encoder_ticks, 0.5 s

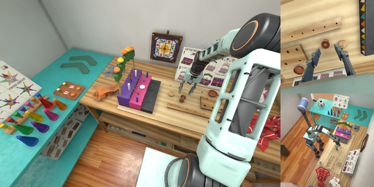R joints 8 44 10 91 -10 46 7, 575 -5 130, 0 0 -100, 0 100 0, 60. Torso joints 442. Base. Camera -8 158 751, 59 19 -79, 30 -95 0
2139,2550,2166,3085,1937,2568,2123,60,442,0,0,2048

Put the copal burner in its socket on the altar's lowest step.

2135,2566,2162,3085,1932,2551,2125,60,442,0,0,2048
